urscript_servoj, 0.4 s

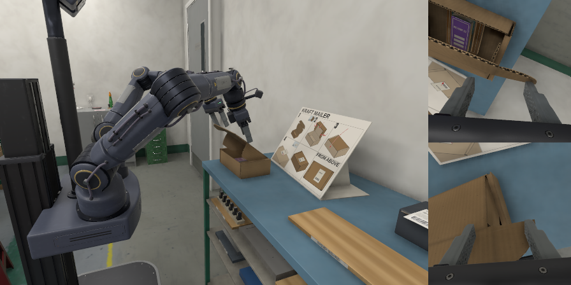R joints 20 41 62 80 -63 73 59, 588 -124 188, 39 11 -91, -20 -96 -20, 64. L joints 14 35 50 82 -55 67 59, 582 123 187, 40 -9 -91, -24 95 -20, 64. Torso joints 407. Base. Camera 159 -932 406, 33 91 -26, 94 -34 0
servoj([0.3467, 0.7182, 1.0892, 1.3919, -1.0930, 1.2708, 1.0220]) # right
rq_move(106) # right
servoj([0.2479, 0.6131, 0.8766, 1.4272, -0.9623, 1.1656, 1.0301]) # left
rq_move(106) # left
set_torso([0.407])
set_base([0.000, 0.000, 0.0000])

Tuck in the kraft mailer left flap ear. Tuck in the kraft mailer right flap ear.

servoj([0.4981, 0.6457, 1.0805, 1.7438, -1.2617, 0.9533, 1.2568]) # right
servoj([0.3246, 0.5232, 0.8130, 1.7662, -1.1313, 0.8209, 1.2656]) # left
set_base([0.000, 0.000, 0.0002])
